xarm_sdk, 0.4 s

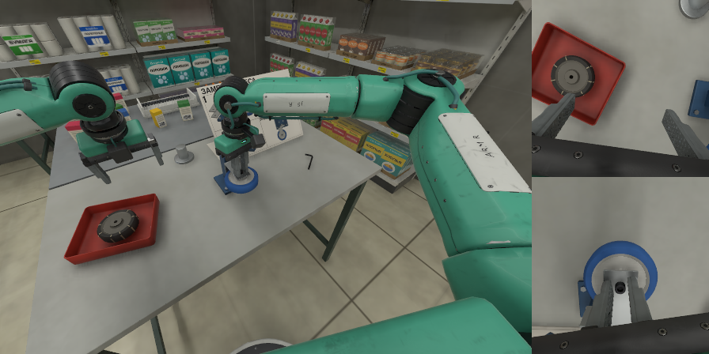R 575 -32 994, -1 1 -100, -59 81 1, 19. L 567 227 1050, 23 10 -97, 39 -92 0, 110. Base. Camera 137 -16 1374, 71 -15 -69, -20 -98 0
right.set_servo_cartesian([574.9, -32.4, 993.6, 179.3, -0.3, -144.2])
right.set_gripper_position(145)
left.set_servo_cartesian([567.5, 227.5, 1049.9, -179.9, -14.6, 23.0])
left.set_gripper_position(847)
base.move(0.0, 0.0, 0.0)

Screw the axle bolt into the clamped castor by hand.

right.set_servo_cartesian([574.7, -32.4, 994.1, 179.4, 0.5, -92.2])
left.set_servo_cartesian([567.3, 227.7, 1049.8, -179.9, -14.7, 23.0])
base.move(0.0, 0.1, 0.0)
